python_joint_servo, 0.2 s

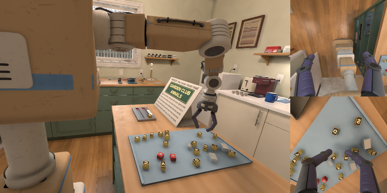R joints 81 109 -111 75 -62 11 -163, 71 -706 93, 1 1 -100, -75 -66 -1, 33, tips 0 -25 146, 0 24 146. L joints 127 1 -113 81 -74 40 -102, 399 89 341, 0 0 -100, 0 -100 0, 126, tips 0 75 146, 0 -74 147. Torso joints 633. Base. Camera -433 -235 416, 92 -28 -27, -28 -96 6
right.servo_j([1.421, 1.906, -1.943, 1.312, -1.075, 0.186, -2.850])
right.gripper.move(0.033)
right.move_thumb(0.000, -0.025, 0.146)
right.move_index(0.000, 0.024, 0.146)
left.servo_j([2.223, 0.018, -1.968, 1.422, -1.298, 0.698, -1.772])
left.gripper.move(0.126)
left.move_thumb(0.000, 0.075, 0.146)
left.move_index(0.000, -0.074, 0.147)
torso.move(0.633)
base.move(0.000, 0.000, 0.000)

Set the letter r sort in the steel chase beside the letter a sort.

right.servo_j([1.271, 1.940, -1.926, 1.187, -1.005, 0.327, -2.830])
right.gripper.move(0.034)
right.move_thumb(0.000, -0.026, 0.146)
left.servo_j([2.222, 0.017, -1.970, 1.420, -1.297, 0.697, -1.773])
